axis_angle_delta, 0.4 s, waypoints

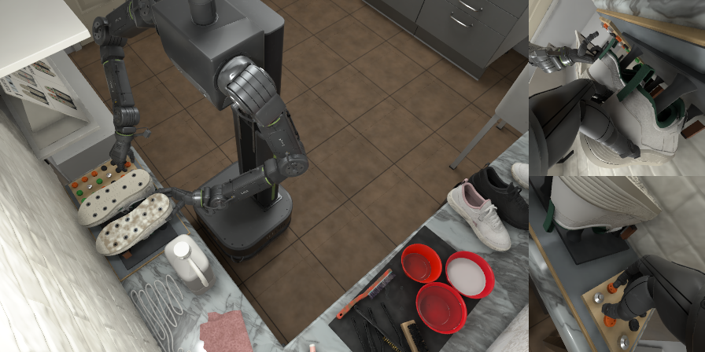R 380 -165 70, 0 0 -100, 92 39 0, 18, tips 13 18 105, 13 60 106, 5 37 62, -8 34 55, -18 33 50. L 390 93 124, 100 0 7, 0 100 0, 76, tips 12 6 104, 17 -83 105, 3 -83 105, -10 -84 102, -23 -82 89. Base. Camera 463 710 1271, -32 -37 -87, -76 65 0

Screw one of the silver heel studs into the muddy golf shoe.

right position: 0.0 0.0 0.0; gripper: 1.8; thumb: 0.0 0.0 0.0; index: 0.0 -0.1 0.0; middle: 0.0 0.0 0.0; little: 0.0 0.0 0.0
left position: -0.1 0.0 0.0; gripper: 7.8; thumb: 0.0 0.8 -0.3; index: 0.0 0.9 0.0; middle: 0.0 0.5 0.1; ring: 0.0 0.5 0.0; little: 0.0 0.5 0.2
base: 0.0 0.0 0.0
